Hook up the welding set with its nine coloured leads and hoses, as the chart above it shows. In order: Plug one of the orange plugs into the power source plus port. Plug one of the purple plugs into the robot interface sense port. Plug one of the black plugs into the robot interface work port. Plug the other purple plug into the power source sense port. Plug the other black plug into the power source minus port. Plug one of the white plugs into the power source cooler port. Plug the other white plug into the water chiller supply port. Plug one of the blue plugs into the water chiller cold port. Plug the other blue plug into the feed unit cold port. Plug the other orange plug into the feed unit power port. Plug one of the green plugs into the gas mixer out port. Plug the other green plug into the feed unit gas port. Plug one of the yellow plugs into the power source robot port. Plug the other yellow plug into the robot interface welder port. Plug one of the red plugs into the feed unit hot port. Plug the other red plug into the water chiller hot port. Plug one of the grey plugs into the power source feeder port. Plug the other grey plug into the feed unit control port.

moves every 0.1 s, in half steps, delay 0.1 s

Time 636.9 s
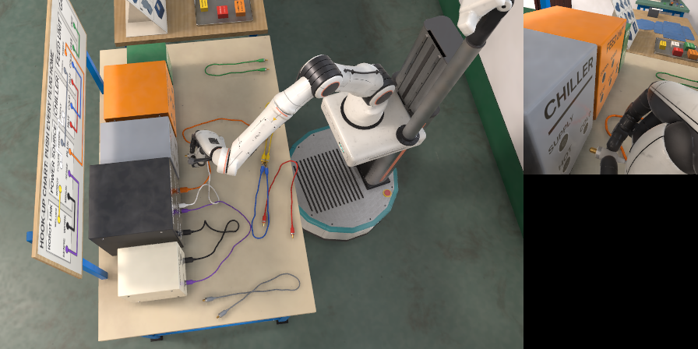C568 R444894432454589494487499599000t525551655i526580657m509564588r486561579l468560572e552775443

R480500496497498505500l501500500
R459500492498494508500m500499501l501499501
R458502494t501509495i502490494
R470498496t501512494i502488493
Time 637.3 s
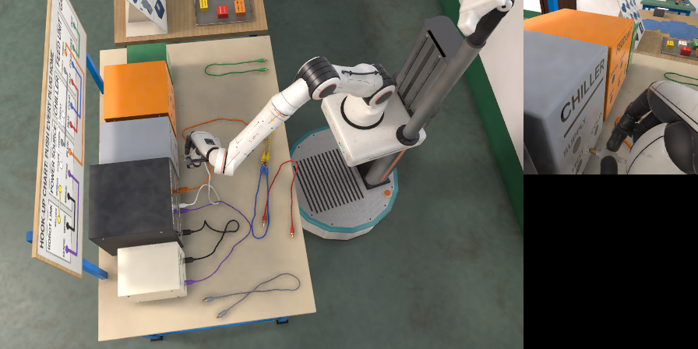C568 R438894430451587492484500599000t525551655i526580657m509564588r485562579l468560572e551777443

R486496499498500502500t502514493i503486492
Rt502510495i502490494
Rt501509496i501491495
R502498502
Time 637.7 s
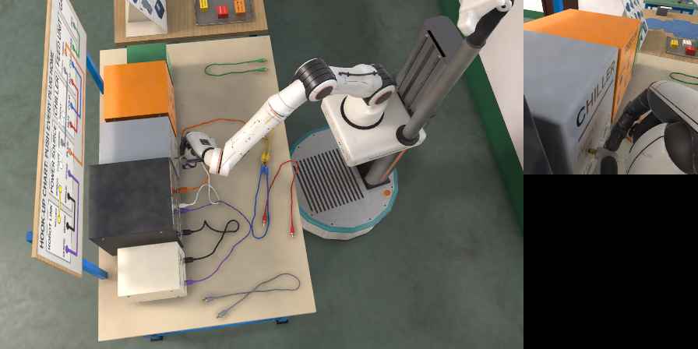C568 R435894430451587492484501599000t525551655i527580657m509564588r485561579l468560572e549779443

hold
hold
R499498504499498506500
R497498504498496510500
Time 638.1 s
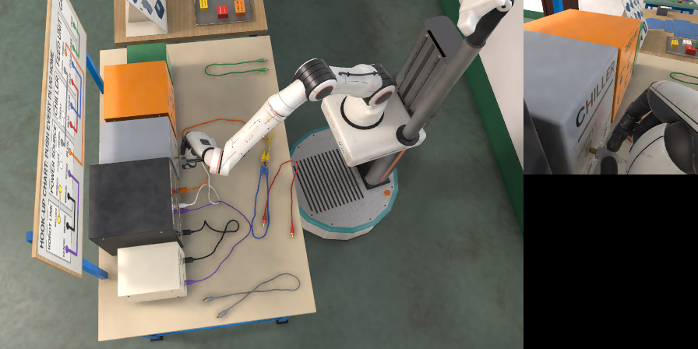C568 R435894430450586491484501599000t525551655i526580657m509564588r485561579l468560572e549779443

R496498501
R494498499
R496498501
hold
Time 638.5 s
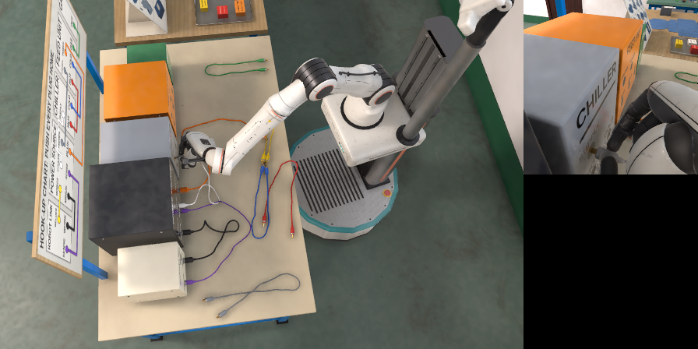C568 R434894430448585490483501598000t524551655i526580657m509564588r485561579l468560572e549778443

Rt502512494i503488493
Rt502514493i503486492
R498496500t502517492i503484491
R495496497t503518491i503482489
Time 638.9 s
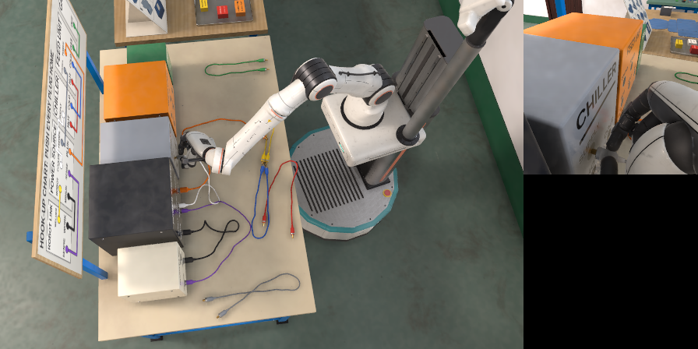C568 R434894430448585490483501598000t524551655i526580657m509564588r485561579l468560572e549778443

R493496496t503519490i504481488
R491496494
R489496494
R487496493
